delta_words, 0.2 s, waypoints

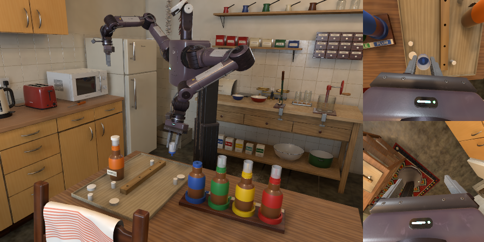R -494 151 1777, 0 100 0, -33 0 94, 110. L -32 478 1137, -17 96 -23, -81 -1 59, 33. Base. Camera 646, 1 29 96, 100 -3 0

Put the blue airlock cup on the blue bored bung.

R right 0 tipaway 0 L right 25 up 20 near 39 ccw 8 close 8 B500500500
